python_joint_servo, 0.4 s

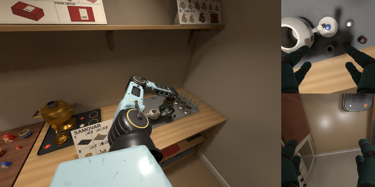R joints 25 128 -16 103 -54 94 90, 331 -477 1267, 0 0 -100, 0 100 0, 112, tips 19 -66 131, 19 66 131, -19 66 131, -19 -66 131. L joints 62 82 -88 75 -95 63 -13, 402 598 908, 1 13 -99, 99 -16 -1, 67, tips 19 40 131, 19 -43 132, -19 -43 131, -19 45 132. Torso joints 801. Base. Head 78 36. Camera 70 87 1517, 17 79 -59, 98 -21 0
right.servo_j([0.429, 2.230, -0.279, 1.789, -0.939, 1.648, 1.579])
right.gripper.move(0.112)
right.move_thumb(0.019, -0.066, 0.131)
right.move_index(0.019, 0.066, 0.131)
right.move_middle(-0.019, 0.066, 0.131)
right.move_ring(-0.019, -0.066, 0.131)
left.servo_j([1.076, 1.427, -1.529, 1.302, -1.657, 1.093, -0.234])
left.gripper.move(0.067)
left.move_thumb(0.019, 0.040, 0.131)
left.move_index(0.019, -0.043, 0.132)
left.move_middle(-0.019, -0.043, 0.131)
left.move_ring(-0.019, 0.045, 0.132)
torso.move(0.801)
base.move(0.000, 0.000, 0.000)
head.move(1.362, 0.625)

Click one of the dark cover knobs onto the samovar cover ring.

right.servo_j([0.436, 2.232, -0.283, 1.793, -0.939, 1.649, 1.579])
left.servo_j([1.056, 1.178, -1.521, 1.052, -1.687, 1.058, -0.244])
left.gripper.move(0.040)
left.move_thumb(0.019, 0.028, 0.131)
left.move_index(0.019, -0.026, 0.132)
left.move_middle(-0.019, -0.026, 0.132)
left.move_ring(-0.019, 0.028, 0.132)
